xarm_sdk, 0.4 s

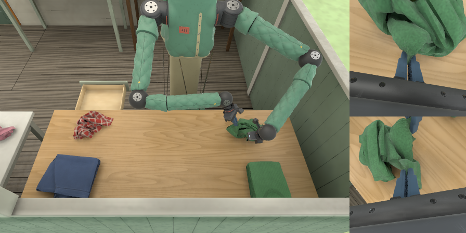R 625 284 948, 27 46 -85, 86 -51 0, 3. L 709 371 910, -37 -9 -93, -8 99 -6, 5. Base. Camera 1387 -121 2116, -57 1 -82, 2 100 1
right.set_servo_cartesian([625.0, 283.8, 948.3, -179.8, -31.8, 59.4])
right.set_gripper_position(19)
left.set_servo_cartesian([708.8, 370.8, 910.4, -176.3, -21.8, -176.6])
left.set_gripper_position(36)
base.move(0.0, 0.0, 0.0)

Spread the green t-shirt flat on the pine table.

right.set_servo_cartesian([627.2, 223.2, 1009.6, -179.4, -29.0, 64.3])
right.set_gripper_position(0)
left.set_servo_cartesian([715.2, 360.1, 979.6, -174.6, -21.2, -164.1])
left.set_gripper_position(0)
base.move(-0.1, 0.0, 0.0)
